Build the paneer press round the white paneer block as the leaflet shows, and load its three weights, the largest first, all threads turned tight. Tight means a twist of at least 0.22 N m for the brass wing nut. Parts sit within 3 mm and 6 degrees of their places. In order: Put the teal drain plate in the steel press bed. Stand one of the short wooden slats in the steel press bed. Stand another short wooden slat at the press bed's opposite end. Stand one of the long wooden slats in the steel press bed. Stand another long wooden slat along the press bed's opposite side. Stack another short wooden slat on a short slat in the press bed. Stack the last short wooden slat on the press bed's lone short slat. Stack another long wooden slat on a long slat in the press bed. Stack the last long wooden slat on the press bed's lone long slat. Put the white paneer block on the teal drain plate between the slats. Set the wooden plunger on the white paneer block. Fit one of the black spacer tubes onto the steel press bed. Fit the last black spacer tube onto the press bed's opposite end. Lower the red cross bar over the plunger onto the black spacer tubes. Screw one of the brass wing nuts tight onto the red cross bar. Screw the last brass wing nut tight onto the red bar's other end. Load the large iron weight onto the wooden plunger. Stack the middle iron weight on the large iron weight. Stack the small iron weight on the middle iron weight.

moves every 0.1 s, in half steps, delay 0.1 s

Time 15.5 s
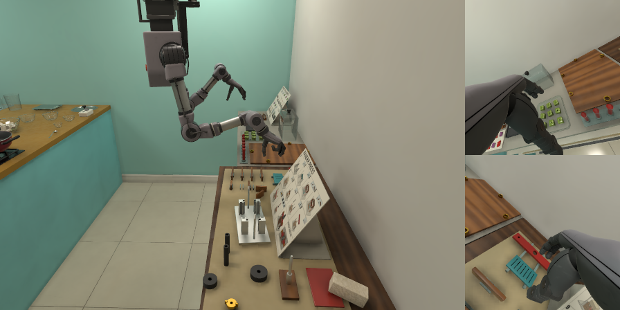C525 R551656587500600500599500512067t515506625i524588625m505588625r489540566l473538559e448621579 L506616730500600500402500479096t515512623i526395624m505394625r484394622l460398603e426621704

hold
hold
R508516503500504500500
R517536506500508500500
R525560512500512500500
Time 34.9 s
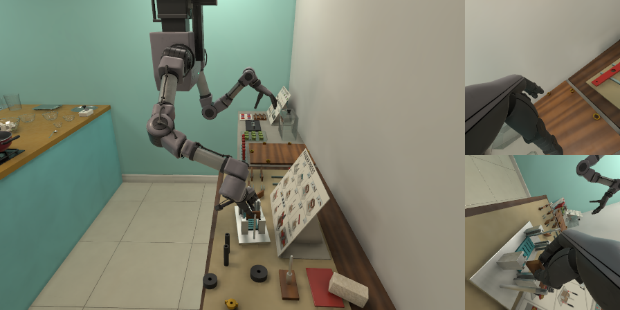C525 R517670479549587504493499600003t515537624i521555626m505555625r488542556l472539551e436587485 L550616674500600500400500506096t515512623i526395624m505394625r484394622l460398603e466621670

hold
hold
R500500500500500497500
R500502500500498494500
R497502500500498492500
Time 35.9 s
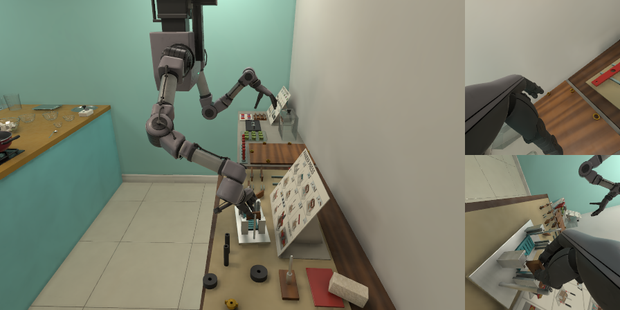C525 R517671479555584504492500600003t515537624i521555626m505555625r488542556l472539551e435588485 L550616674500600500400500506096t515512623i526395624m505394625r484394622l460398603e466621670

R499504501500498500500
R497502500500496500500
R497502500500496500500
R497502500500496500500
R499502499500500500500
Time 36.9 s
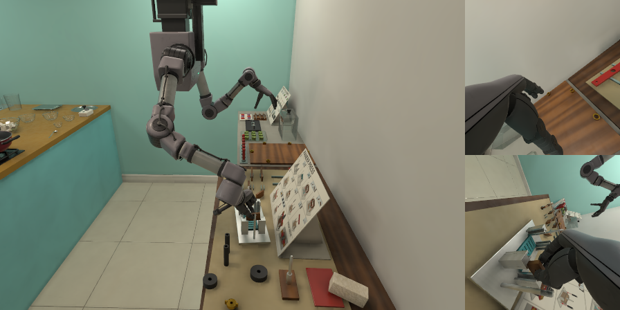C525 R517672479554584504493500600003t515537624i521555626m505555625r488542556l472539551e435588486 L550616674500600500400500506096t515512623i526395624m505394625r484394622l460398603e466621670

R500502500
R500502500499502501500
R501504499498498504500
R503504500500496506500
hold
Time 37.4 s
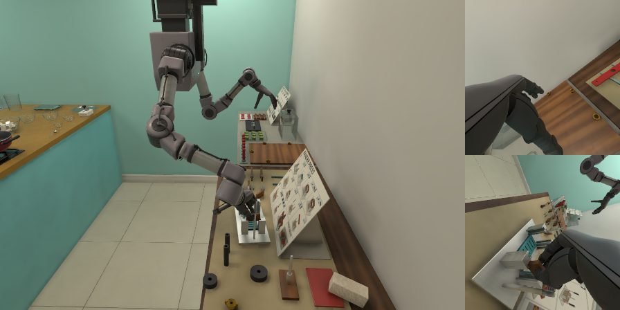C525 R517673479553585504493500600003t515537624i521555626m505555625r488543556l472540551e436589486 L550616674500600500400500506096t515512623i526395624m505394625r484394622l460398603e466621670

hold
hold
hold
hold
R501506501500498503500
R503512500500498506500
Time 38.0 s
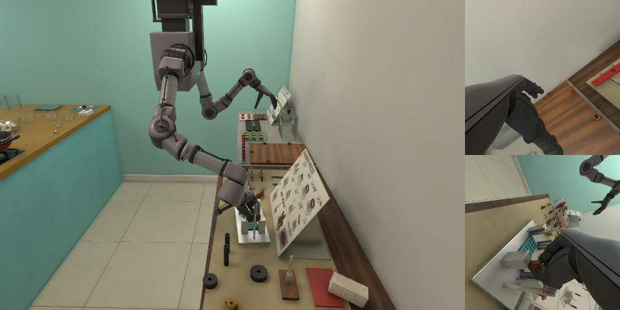C525 R517673479552586504492499600003t515537624i521555626m505555625r488543556l472540551e437590487 L550616674500600500400500506096t515512623i526395624m505394625r484394622l460398603e466621670

R503524500500500506500
R501536499
R500550500
R501554501
R500546500499500501500
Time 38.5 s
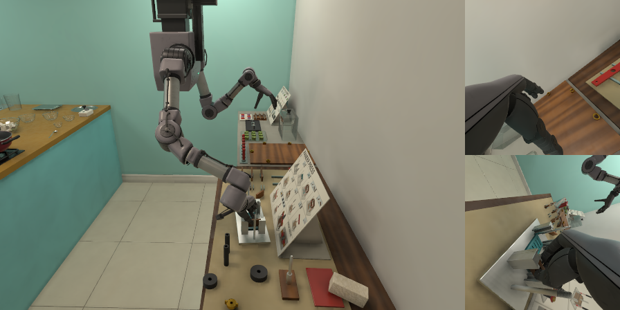C525 R517681479549587505492499600003t515537624i521555626m505555625r488543556l472540551e443596492 L550616674500600500400500506096t515512623i526395624m505394625r484394622l460398603e466621670

R499530499
R499514499
hold
hold
hold
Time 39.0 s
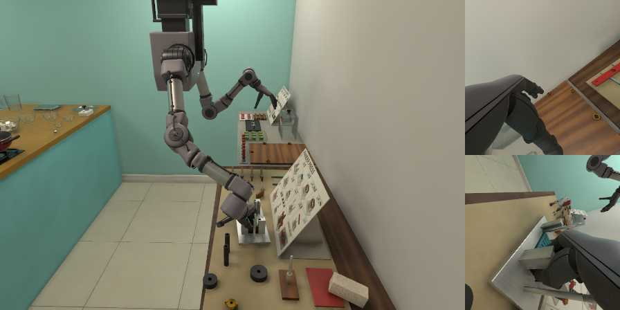C525 R517688479549587504492499600003t515537624i521555626m505555625r488543556l472540551e449599496 L550616674500600500400500506096t515512623i526395624m505394625r484394622l460398603e466621670

Rt502511496i499493497m500495498
R499498499t501500500i500499500m500499500
Rt500499500i500501500m500501500
R500494500
R500484500t500500499i500501500m500501500
R500470500t500499500m500501500
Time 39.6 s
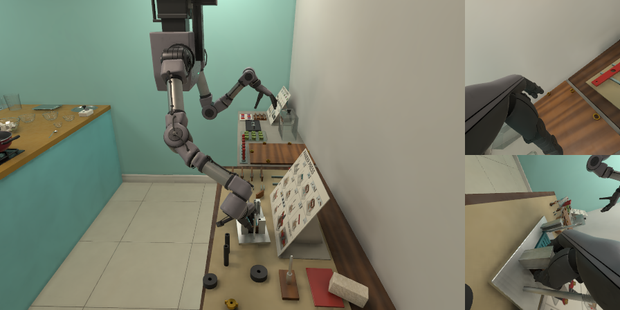C525 R517687479548587504492500600007t515534624i521557626m505557626r488543556l472540551e447598495 L550616674500600500400500506096t515512623i526395624m505394625r484394622l460398603e466621670

R499458499t500495500i500505500m500505500
R500452500t500492500i501509499m500509499r500498504l500499504
R500450500t500492500i501510499m500509500r500499505l501498505
R501446501t500496500i501506500r500499505l501498506
R501436501501504499500i500502500r500499505l500499504
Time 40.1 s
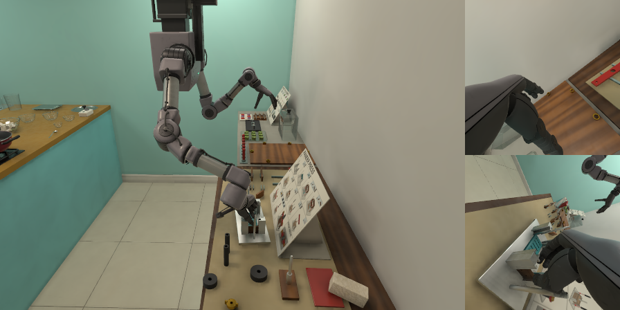C525 R517675479548587504492500600025t515526624i522567625m505566625r488541560l473539555e438591488 L550616674500600500400500506096t515512623i526395624m505394625r484394622l460398603e466621670

R503426503500510500500r500499505l500499503
R508428512500528503500
R513436523501548504500l500500501
R516464532503560503500
R517486533503562503500
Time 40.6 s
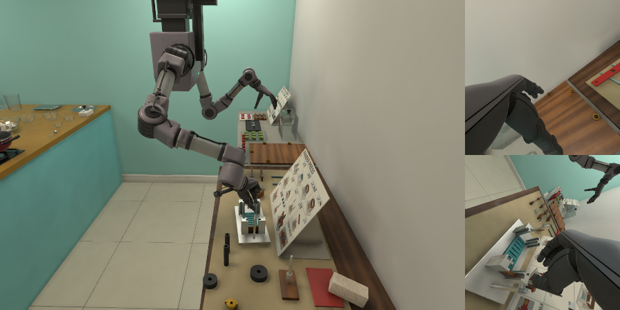C525 R519660481546588494511501599026t515526624i522567625m505567626r489540566l473537559e430574477 L550616674500600500400500506096t515512623i526395624m505394625r484394622l460398603e466621670

R517500530504558502500
R517500527503552500500
R516498526503550500500
R519498526501554501500
R520500525501556501500
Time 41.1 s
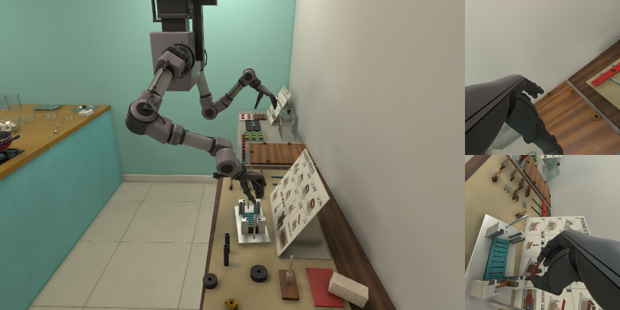C525 R523658488534591474561499579026t515526624i522567625m505567626r489540566l473538559e419580483 L550616674500600500400500506096t515512623i526395624m505394625r484394622l460398603e466621670

R522500526501562501500
R522500526501564501500
R522500526501564501500
R522504523501558501500
R515512516500540500500
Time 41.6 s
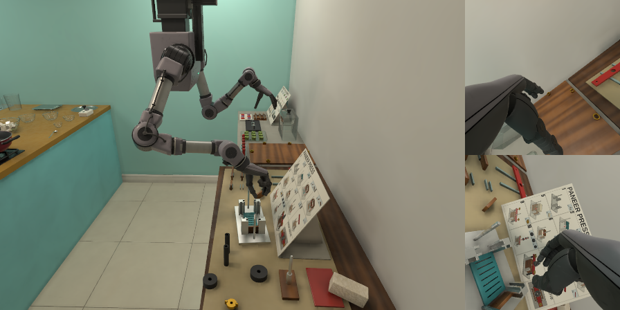C525 R527657494517592464591500541026t515526624i522567625m505567626r489540566l473538559e417602503 L550616674500600500400500506096t515512623i526395624m505394625r484394622l460398603e466621670

R508522509500522500500
R501518501499510501500
hold
hold
B499501501
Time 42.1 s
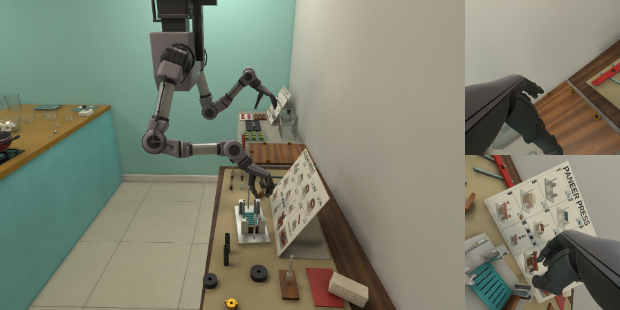C525 R528660496509592462598500522026t515526624i522567625m505567626r489540566l473538559e421611516 L550616674500600500400500506096t515512623i526395624m505394625r484394622l460398603e466621670

B495502508
B486504521
B476505536
B466507550
B459509560
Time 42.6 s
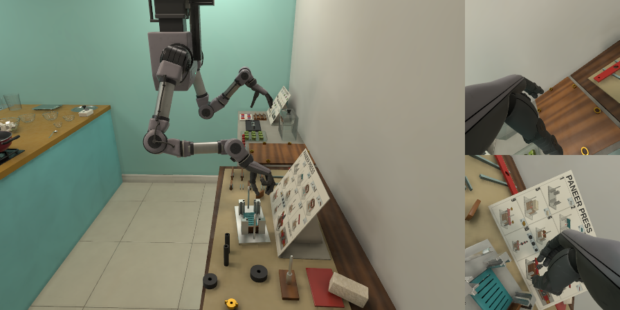C525 R530660503511592462596500527026t515526624i522567625m505567626r489540566l473538559e421611517 L542616682500600500400500500096t515512623i526395624m505394625r484394622l460398603e458620673

B453510568
B449510574
B447510577
B450510574
R503498500501500499500 B453509570
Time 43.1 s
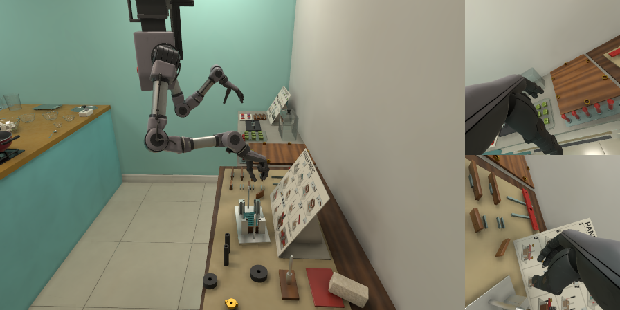C525 R528661538520592466585500552026t515526624i522567625m505567626r489540566l473538559e420611523 L491616714500600500404500473096t515512623i526395624m505394625r484394622l460398603e408621683

B458508563
B466507551
B475506538
R504498499 B485504523
hold
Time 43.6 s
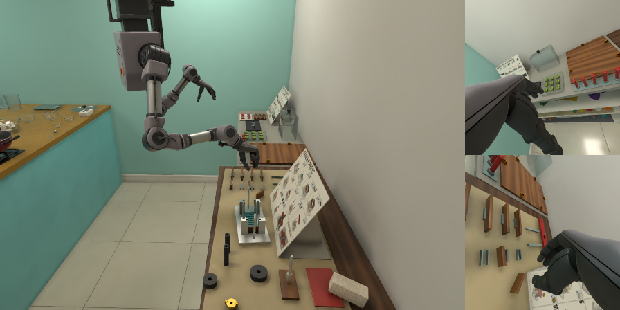C525 R521661562526592471574500567026t515526624i522567625m505567626r489540566l473538559e419611526 L452616727500600500411500455096t515512623i526395624m505394625r484394622l460398603e380621681

hold
hold
hold
hold
hold
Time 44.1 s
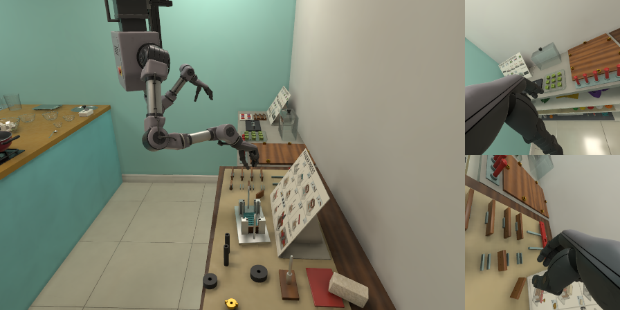C525 R522661563527592472573500568026t515526624i522567625m505567626r489540566l473538559e419611525 L451616727500600500411500455096t515512623i526395624m505394625r484394622l460398603e381621681

R500508506500510500500
R500520511501520501500
R501534518503534503500
R501544521501544501500
R500550527501552501500
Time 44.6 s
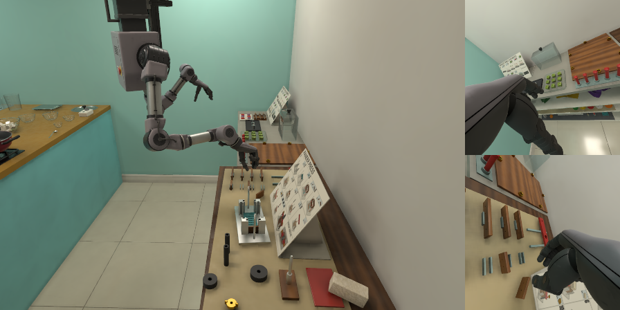C525 R522666565520593469584500554026t515526624i522567625m505567626r489540566l473538559e417618539 L451616727500600500411500455096t515512623i526395624m505394625r484394622l460398603e381621681

R499552528504554502500
R500550527503552500500
R501546524503546500500
R499534520503536500500
R500524511500524500500
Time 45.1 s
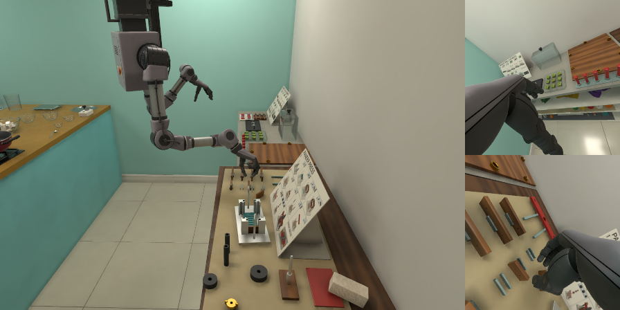C525 R521677571505594466599500516026t515526624i522567625m505567626r489540566l473538559e418622557 L451616727500600500411500455096t515512623i526395624m505394625r484394622l460398603e381621681

R498512504500512500500
R500504503500504500500
hold
hold
R501514499
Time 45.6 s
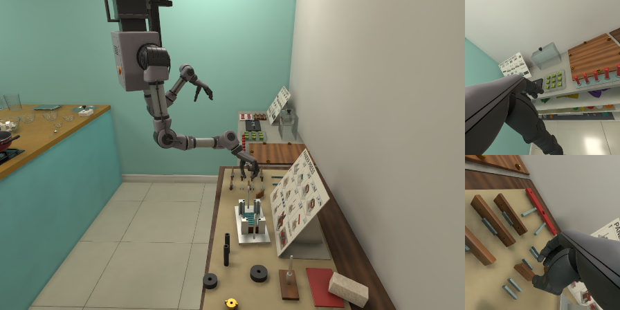C525 R521680573501594466600500504026t515526624i522567625m505567626r489540566l473538559e420622562 L451616727500600500411500455096t515512623i526395624m505394625r484394622l460398603e380621681

R500528497
R500536497500502500500
R500538500
R501534501
R500526500
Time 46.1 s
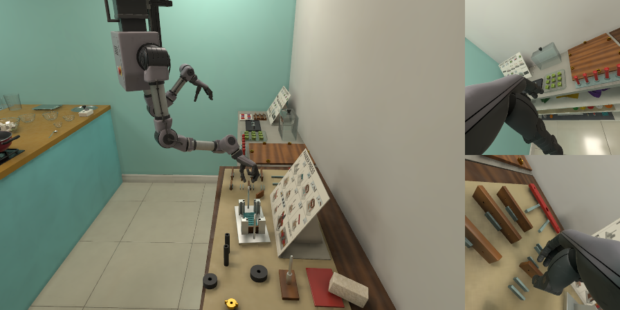C525 R521687572501594466600500503026t515526624i522567625m505567626r489540566l473538559e421622563 L451616727500600500411500455096t515512623i526395624m505394625r484394622l460398603e380621681

R500516500
hold
hold
hold
Rt500501500i500499500m500498500
Rt500504500i500496500m500494500
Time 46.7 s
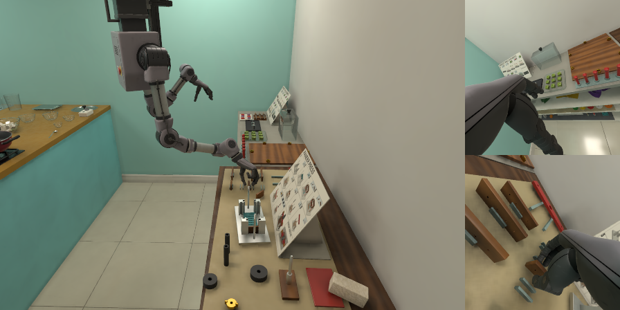C525 R521691572501594466600500503026t515526624i522567625m505567626r489540566l473538559e422622564 L451616727500600500411500455096t515512623i526395624m505394625r484394622l460398603e380621681

Ri500496500
Rt500504500i500495500m500494499
Rt500503500i500495500m500494499
Rt500503500i500495500m500495500
Rt500503500i500495500m500496500
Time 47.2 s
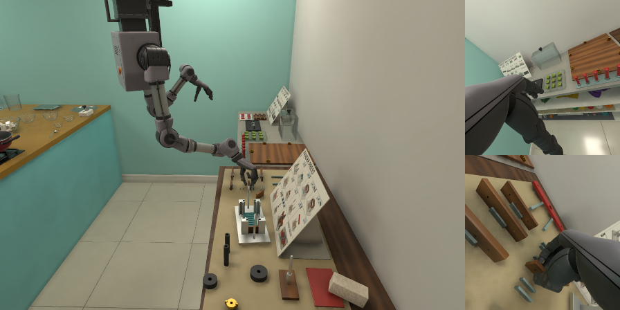C525 R521691572501594466600500503012t515532624i522560625m505557625r489540566l473538559e422622564 L451616727500600500411500455096t515512623i526395624m505394625r484394622l460398603e380621681

Rt500503500i500495500m500496500
Rt500504500i500500499m500495500
Rt500504500i500501499m500495500
Rt500504499i500495499m500498499
Rt501513496i499490498m500495496r500500498l500500498
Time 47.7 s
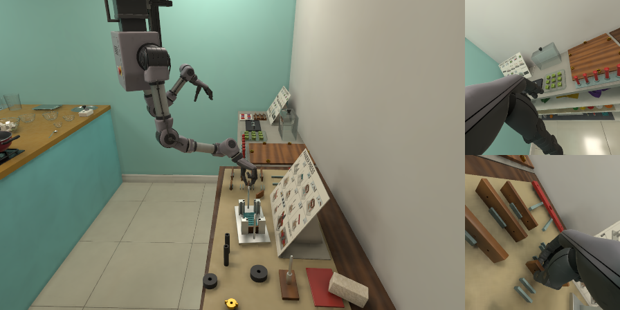C525 R521691572501594466600500503007t515534625i521558625m505554626r489540566l473538559e422622564 L451616727500600500411500455096t515512623i526395624m505394625r484394622l460398603e380621681

Rt502520492i499487496m500491494r500500497
Rt502521491m500490494l500500497
R499498499t502522492i499488496m500489495r500500497
R499484499t502521492r500500497l500500498
R500468500l500500498
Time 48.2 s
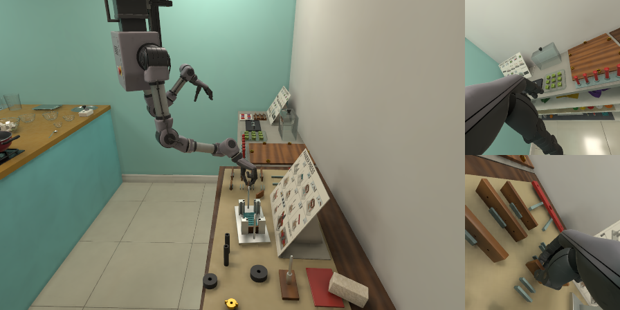C525 R521690572501594466600500503003t515536624i521556626m505553625r489541562l473538556e422622564 L451616727500600500411500455096t515512623i526395624m505394625r484394622l460398603e380621681

R501462501i499488495m500489494r500500497l500500498
R501466501
R500478500r500501497l500501498
hold
hold
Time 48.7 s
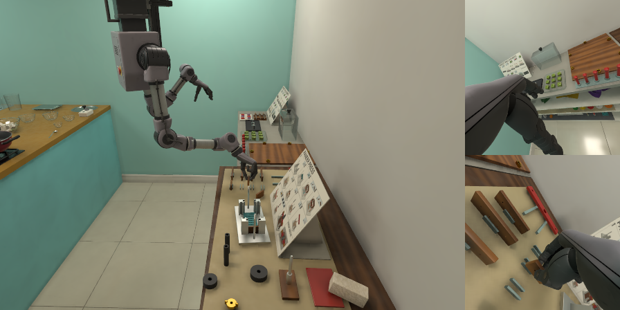C525 R521683572501594466600500503003t515536624i521555626m505553625r488541558l473538553e420622562 L451616727500600500411500455096t515512623i526395624m505394625r484394622l460398603e380621681

Rr500501499l500501498
R500496500
R500480500
R500458500
R501430499
R500408494499504501500
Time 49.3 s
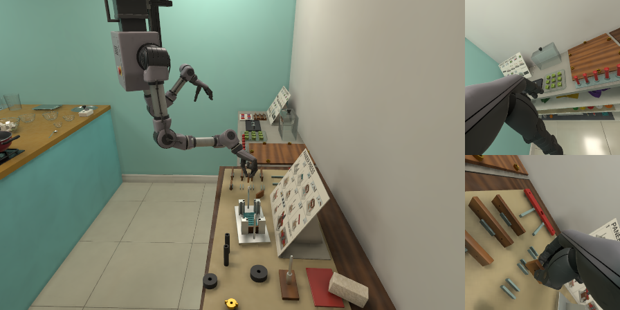C525 R521675572501594466600500503003t515536624i521555625m505553625r488542556l472539551e419622561 L451616727500600500411500455096t515512623i526395624m505394625r484394622l460398603e380621681

R501400480500514500500
R501404460500526500500
R501430431500544500500
R502464411500558500500
R502486400500566500500
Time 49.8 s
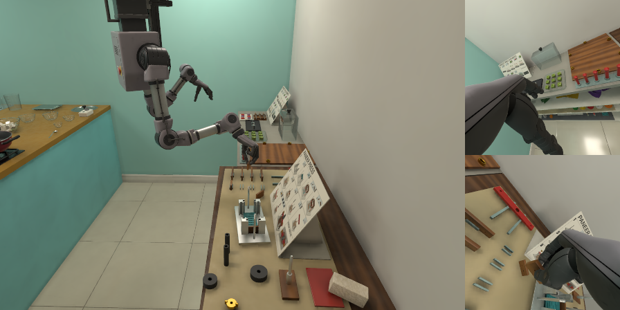C525 R520655562494594467598499480003t515536624i521555625m505553625r488542556l472539551e423621556 L451616727500600500411500455096t515512623i526395624m505394625r484394622l460398603e380621681

R502496397500568500500
R502500397500568500500
R499500394500570500500
R499500394499570499500
R501500395499568499500
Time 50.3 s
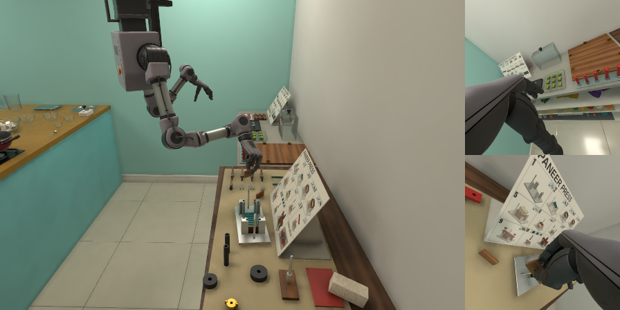C525 R520654536477595478569500428003t515536624i521555625m505553625r488542556l472539551e435616540 L451616727500600500411500455096t515512623i526395624m505394625r484394622l460398603e380621681

R499504397499568499500
R499510400499566499500
R500542424500550500500
R499570455500530500500
R498572483
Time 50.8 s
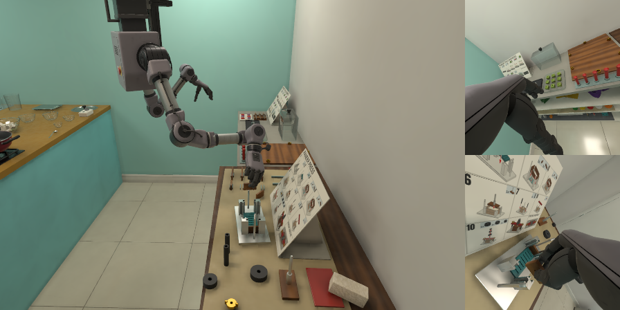C525 R519663512469595493521500402003t515536624i521555625m505553625r488542556l472539551e447607530 L451616727500600500411500455096t515512623i526395624m505394625r484394622l460398603e380621681

R499552496
R500528500
R500510500499500499500
hold
hold
